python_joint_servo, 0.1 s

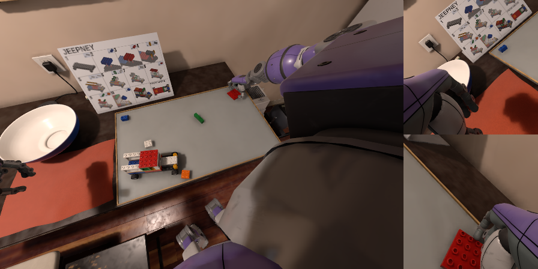R joints 72 74 -97 61 144 -12 -49, 436 -572 17, 0 0 -100, 100 -9 0, 35, tips 15 12 113, 15 80 113, 6 44 68, -10 40 60. L joints 84 71 -75 100 80 -43 -2, 515 303 176, 0 0 -100, -86 50 0, 24, tips 15 -27 124, 24 -67 126, 7 -66 125, -10 -40 66. Torso joints 465. Base. Head -41 61. Camera 120 -43 584, 37 -32 -87, -66 -75 0
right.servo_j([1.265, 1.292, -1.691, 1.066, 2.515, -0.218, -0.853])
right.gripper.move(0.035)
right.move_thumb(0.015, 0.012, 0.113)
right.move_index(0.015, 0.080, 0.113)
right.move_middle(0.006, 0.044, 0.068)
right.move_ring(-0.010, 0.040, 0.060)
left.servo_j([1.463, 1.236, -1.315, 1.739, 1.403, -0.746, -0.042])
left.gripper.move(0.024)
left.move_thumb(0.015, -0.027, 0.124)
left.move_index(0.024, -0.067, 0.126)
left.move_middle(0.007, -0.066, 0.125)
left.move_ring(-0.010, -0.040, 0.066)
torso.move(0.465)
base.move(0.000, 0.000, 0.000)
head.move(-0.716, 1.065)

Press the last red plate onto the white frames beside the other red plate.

right.servo_j([1.291, 1.305, -1.713, 1.087, 2.493, -0.214, -0.826])
right.gripper.move(0.020)
right.move_thumb(0.015, 0.018, 0.113)
right.move_index(0.015, 0.074, 0.112)
right.move_middle(0.006, 0.044, 0.066)
right.move_ring(-0.010, 0.041, 0.058)
left.move_middle(0.007, -0.067, 0.125)
